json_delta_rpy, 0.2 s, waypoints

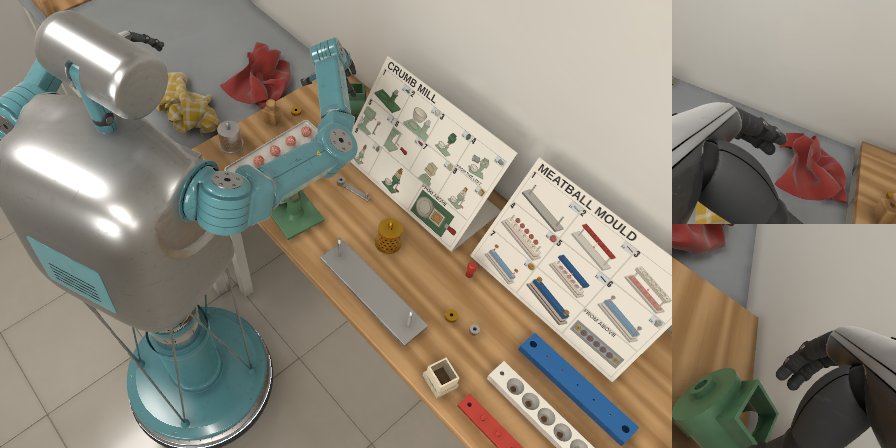R 697 -178 999, 22 -36 -91, 86 52 0, 66, tips 15 6 125, 23 88 125, 7 88 125. L 437 269 1085, 30 -73 -61, -93 -37 -2, 96, tips 15 12 123, 24 -105 124, 6 -106 125. Base. Camera -436 -715 2150, 50 25 -83, 47 -88 1

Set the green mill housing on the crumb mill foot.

{"right": {"position": {"x": 2.3, "y": -4.8, "z": -21.2}, "grip": 0.60, "thumb": {"thumb_x": 0.0, "thumb_y": 5.0, "thumb_z": 0.0}, "index": {"index_x": 0.0, "index_y": -2.5, "index_z": 0.0}, "middle": {"middle_x": 0.0, "middle_y": -3.0, "middle_z": 0.0}}, "left": {"position": {"x": 0.1, "y": 0.0, "z": 0.0}, "thumb": {"thumb_x": 0.0, "thumb_y": -0.1, "thumb_z": 0.0}, "index": {"index_x": -0.4, "index_y": -0.1, "index_z": -0.1}}, "base": {"forward": -0.2, "left": -0.1, "turn_left": 0.0}}
